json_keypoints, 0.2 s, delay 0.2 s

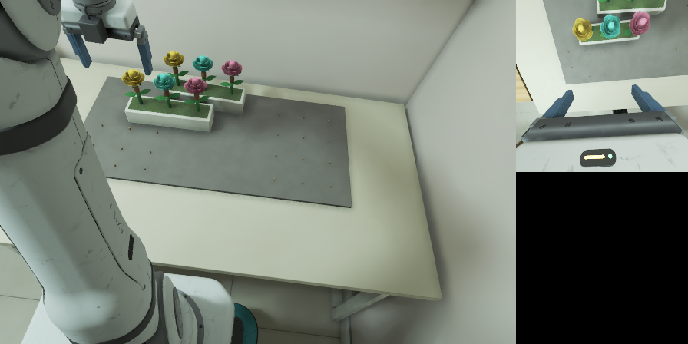R 501 156 305, 1 0 -100, 0 -100 0, 109. Base. Camera 13 -130 738, 54 -2 -84, 9 -99 8
{"arm": {"points": [500.2, 155.7, 424.6, 500.8, 220.6, 304.8, 501.0, 91.3, 304.5]}, "base": [0.0, 0.0, 0.000]}

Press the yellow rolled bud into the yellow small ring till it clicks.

{"arm": {"points": [486.6, 150.9, 431.1, 486.3, 215.5, 311.1, 486.6, 86.2, 311.1]}}
